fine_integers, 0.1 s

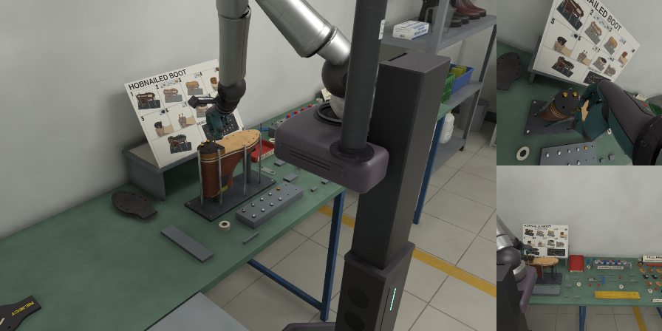R 465 65 275, 3 -1 -100, 92 -40 3, 1, tips 18 34 107, 19 56 108, 6 44 67, -10 42 60, -21 40 54. Base. Camera -424 847 846, 60 -63 -49, -73 -69 0
46489,6454,27523,26006,17105,280,150,1770,3370,10670,1895,5640,10816,611,4400,6683,-1003,4154,5987,-2125,4018,5433,0,0,0

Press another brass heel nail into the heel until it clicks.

48064,7822,26749,26223,16760,248,47,1781,3663,10570,1948,5317,10626,611,4401,6769,-1015,4150,6006,-2081,4008,5468,1,3,1
